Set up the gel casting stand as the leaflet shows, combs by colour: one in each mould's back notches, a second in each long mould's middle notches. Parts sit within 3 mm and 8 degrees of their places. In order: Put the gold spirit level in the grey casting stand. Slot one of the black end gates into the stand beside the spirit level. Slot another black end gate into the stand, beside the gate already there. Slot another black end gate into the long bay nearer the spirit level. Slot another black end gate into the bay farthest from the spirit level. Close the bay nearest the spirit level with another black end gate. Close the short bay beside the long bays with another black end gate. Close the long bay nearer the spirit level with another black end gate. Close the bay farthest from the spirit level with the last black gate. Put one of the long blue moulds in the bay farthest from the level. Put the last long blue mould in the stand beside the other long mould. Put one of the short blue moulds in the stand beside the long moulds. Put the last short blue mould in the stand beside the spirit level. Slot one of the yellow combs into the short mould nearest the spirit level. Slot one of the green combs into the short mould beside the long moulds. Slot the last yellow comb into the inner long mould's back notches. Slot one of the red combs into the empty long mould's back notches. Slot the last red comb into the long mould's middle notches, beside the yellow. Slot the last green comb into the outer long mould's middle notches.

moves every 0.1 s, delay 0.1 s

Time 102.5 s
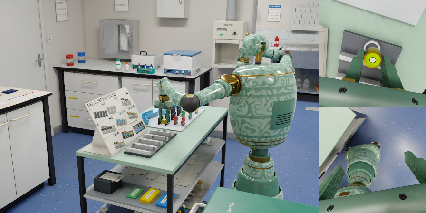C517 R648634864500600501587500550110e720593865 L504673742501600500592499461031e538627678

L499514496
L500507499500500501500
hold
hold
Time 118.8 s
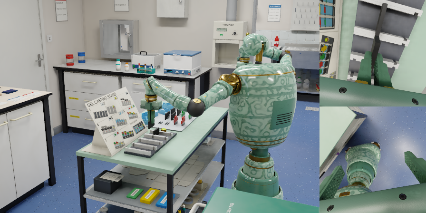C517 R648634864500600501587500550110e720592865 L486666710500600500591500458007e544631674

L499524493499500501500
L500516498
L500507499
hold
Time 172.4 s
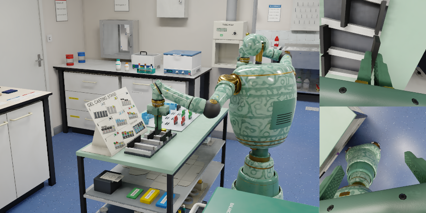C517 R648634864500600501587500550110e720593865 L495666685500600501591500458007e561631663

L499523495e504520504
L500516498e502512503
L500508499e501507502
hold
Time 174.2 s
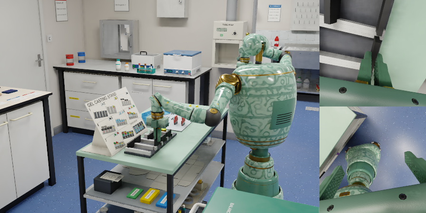C517 R648634864500600501587500550110e720593865 L495679684500600500591500459007e563640665

L500504500e501506502
Le501506502
hold
hold
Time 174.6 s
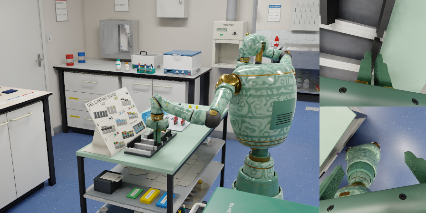C517 R648634864500600501587500550110e720593865 L495680684501600500591499459007e563642666

L501500500500500500519
hold
L500500499
hold
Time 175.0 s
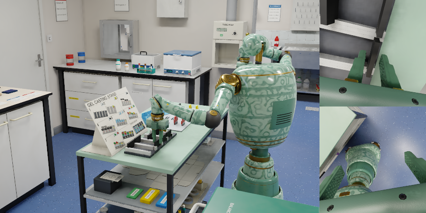C517 R648634864500600501587500550110e720593865 L495680684501600500591499459026e563642666

hold
hold
L500490501
L501481503
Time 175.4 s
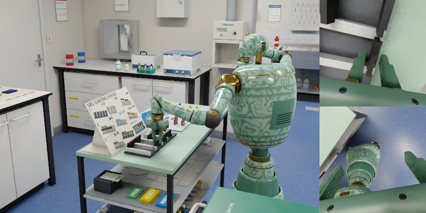C517 R648634864500600501587500550110e720593865 L495679684500600500591500459026e563640666

L504477514
L507478528
L509485542e490485500
L511494550501500500492
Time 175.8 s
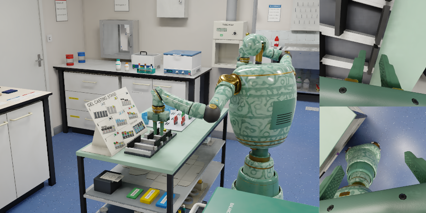C517 R648634864500600501587500550110e720593865 L497670694500600499591500459026e560632664

L511498554
L512500554e480490508
L512500554e477492511
L512500555e473489514
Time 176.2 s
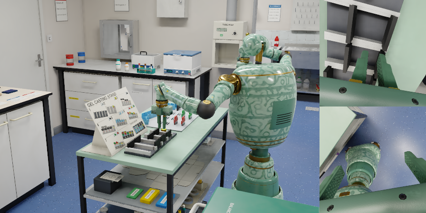C517 R648634864500600501587500550110e720593865 L502670717500600500591500459018e552628667

L512500554e471488517
L512500554e469489521
L511499554e467489526
L512500554
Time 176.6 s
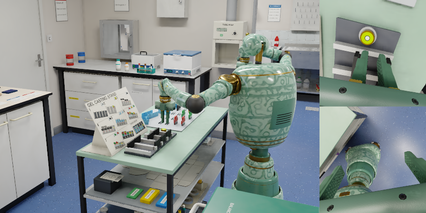C517 R648634864500600501587500550110e720593865 L507670740500600500591500459018e539623676

L512500555
L511499555
L511499555
L512499554
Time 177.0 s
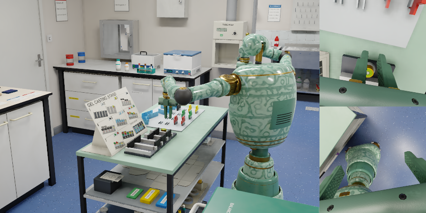C517 R648634864500600501587500550110e720593865 L512670764500600500591500459018e525616693

L512500554
L511499554
L511499554e483483553
L511499554e488483555
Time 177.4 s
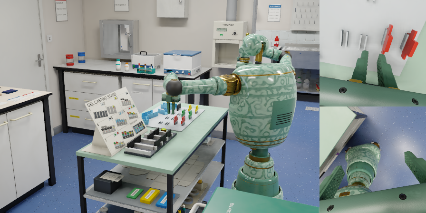C517 R648634864500600501587500550110e720593865 L517670786500600500591500459018e516609715

L510499554501500500500e493487556
L511499554
L512499555
L511499554
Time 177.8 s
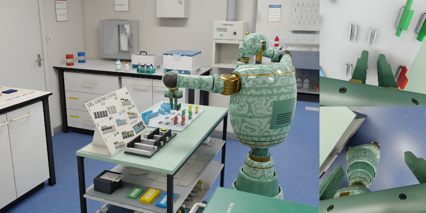C517 R648634864500600501587500550110e720593865 L522670809500600499591499459018e515605739

L511499555
L511499555
L511499554
L511498555
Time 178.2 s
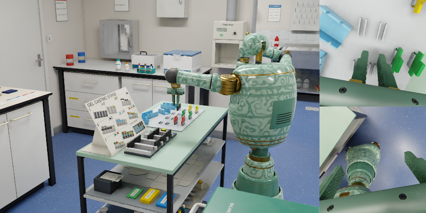C517 R648634864500600501587500550110e720593865 L527670832501600499591499459018e520604762

L511499554
L511500554
L509502548
L507504540
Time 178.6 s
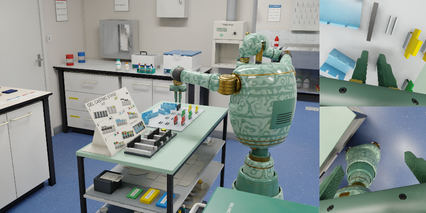C517 R648634864500600501587500550110e720593865 L532671854501600499591499459018e532607783

L505508528
L502510516
L500507507
hold
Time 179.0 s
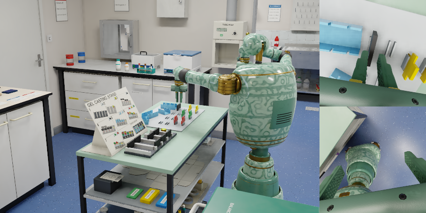C517 R648634864500600501587500550110e720593865 L534675862501600500591499459018e540611791

hold
hold
L499503499
L498508499
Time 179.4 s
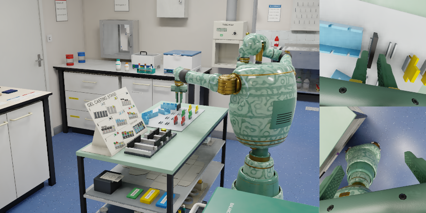C517 R648634864500600500587500550110e720593865 L534675863500600500591500459018e540611791

L498513499
L499515500
L500513500
L501507499
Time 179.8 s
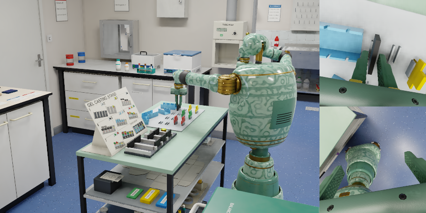C517 R648634864500600500587500550110e720593865 L533681863500600500591500459018e540615791

L501502499
Le499496500
hold
L500499500500499500482
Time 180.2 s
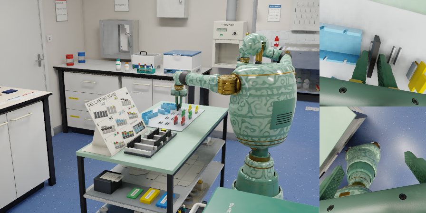C517 R648634864500600500587500550110e720593865 L533682862500600500591500459018e540614791

hold
hold
hold
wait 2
L500490499
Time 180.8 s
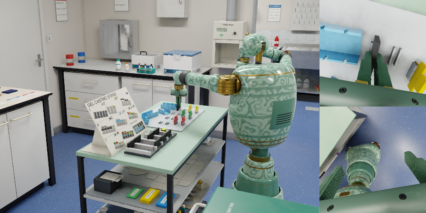C517 R648634864500600500587500550110e720593865 L533682862500600500591500459007e540614791

L500479499
L500466499
L499458496
L496455484
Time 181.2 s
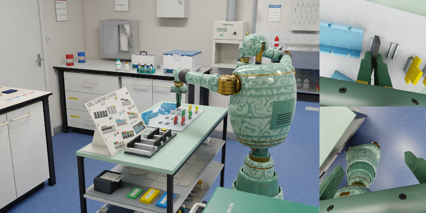C517 R648634864500600500587500550110e720593865 L533671862500600501591500460007e538608790

L494460470499501500500
L491473456
L488487448e469485450
L487496444e472489449
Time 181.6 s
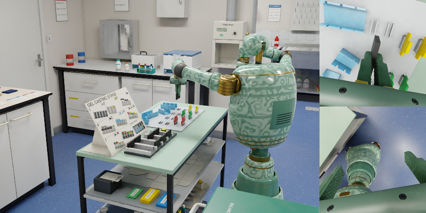C517 R648634864500600500587500550110e720593865 L530658848499600501591501459007e526599773

L487499443e476494448
L488500443e479501446
L488500443
L488501444
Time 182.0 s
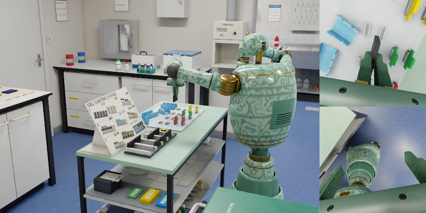C517 R648634864500600500587500550110e720593865 L524657825499600501591501459007e517598749

L487500444
L487500442
L488500443
L488500444
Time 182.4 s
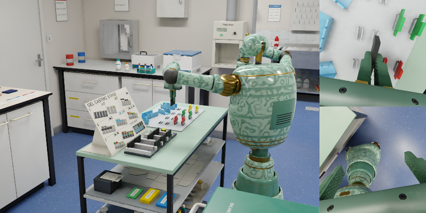C517 R648634864500600500587500550110e720593865 L519657801500600501591501459007e515603726

L487501444
L487501443
L488500443
L488500444
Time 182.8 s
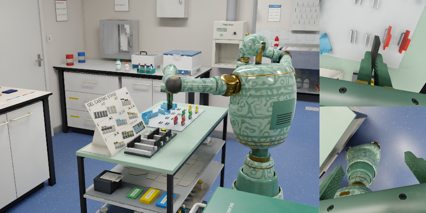C517 R648634864500600500587500550110e720593865 L513657778500600501591500459007e520611703

L488500444
L487500444
L487500444
L487501444
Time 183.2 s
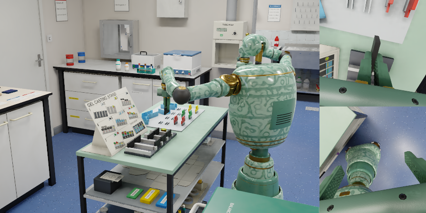C517 R648634864500600500587500550110e720593865 L508657754500600501591500459007e530620685

L487501443
L488500443e530503471
L487500444e529496473
L487500444e527495477
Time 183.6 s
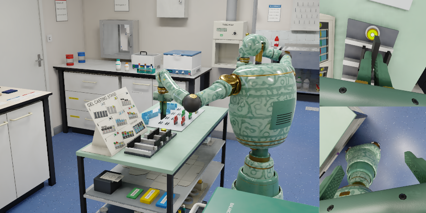C517 R648634864500600500587500550110e720593865 L502657731500600501591500459007e543623673

L487500443e527495481
L487500444499501501500e524497484
L487500443
L487499443e518500490
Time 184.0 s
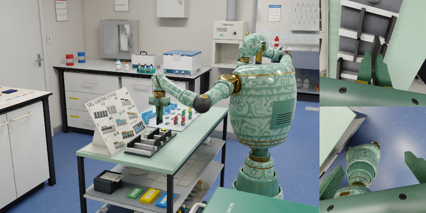C517 R648634864500600500587500550110e720593865 L497657707500600500591500458007e553623665

L487499444
L487500444
L487503444e504502498
L489513447
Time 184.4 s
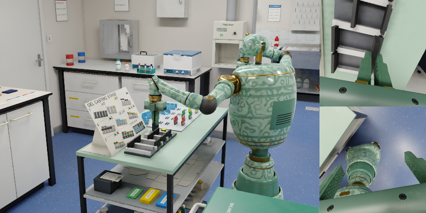C517 R648634864500600501587500550110e720593865 L491657683500600500591500458007e557623664

L490523455
L493529470
L496530485
L499525494
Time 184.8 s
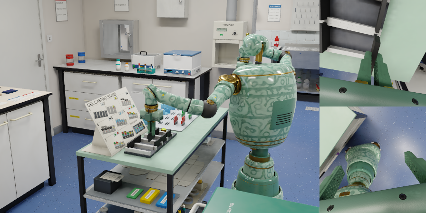C517 R648634864500600501587500550110e720593865 L487667667501600500591500458007e557631665

L500517498e501515504
L500508499
hold
hold
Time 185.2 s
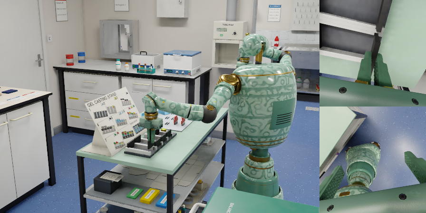C517 R648634864500600501587500550110e720593865 L487674666500600500591500458007e557635666

hold
L501500501
L501501501
L501503500501499500500
L500505500
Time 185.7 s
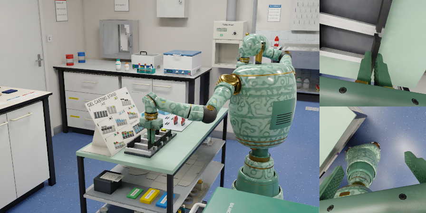C517 R648634864500600501587500550110e720593865 L487674667500600500591500458007e558636666

L500505500500500500500
L500505500
L501505500
L501505499
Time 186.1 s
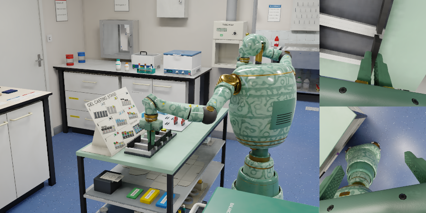C517 R648634864500600501587500550110e720593865 L487676667500600500591500458007e558637667

L501505499
L500505500
L500506500
L500506500
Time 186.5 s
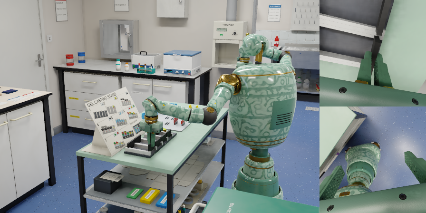C517 R648634864500600501587500550110e720593865 L487679667500600500591500458007e558638667

L501504500
hold
hold
hold
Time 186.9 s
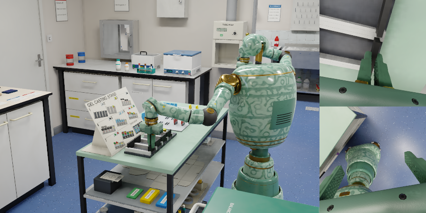C517 R648634864500600501587500550110e720593865 L487680667500600500591500458007e558639667

L500500499500500500519
hold
L500499500
hold
hold
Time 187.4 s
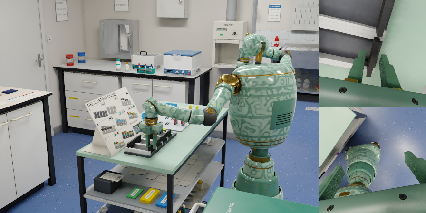C517 R648634864500600501587500550110e720593865 L487680667500600500591500458026e558639667

hold
L501491500
L501481501e498490497
L501470505e496483496
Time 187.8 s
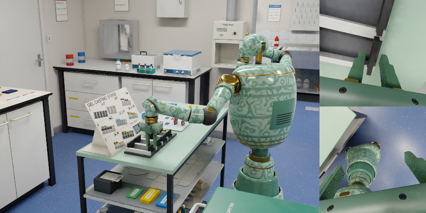C517 R648634864500600501587500550110e720593865 L488676667500600500591500458026e558637666

L501463512500501500500e496477495
L501466526
L502474540501502499540
L503486549501502499540
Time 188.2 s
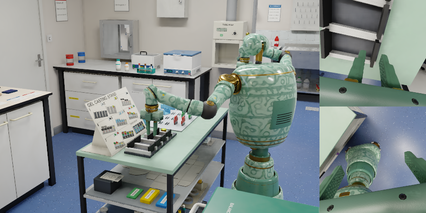C517 R648634864500600501587500550110e720593865 L488663677500600500590500457037e556627664

L503495553500502500537e490490503
L504499553e486494507
L504500555501502499500e483493509
L503500554e480491511
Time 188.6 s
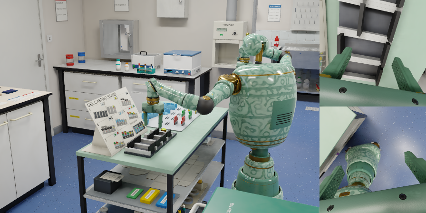C517 R648634864500600501587500550110e720593865 L489661700500600499589500455074e551623667

L503500554501502500500e479492513
L503500554e476494516
L503500554501502500500
L503499555
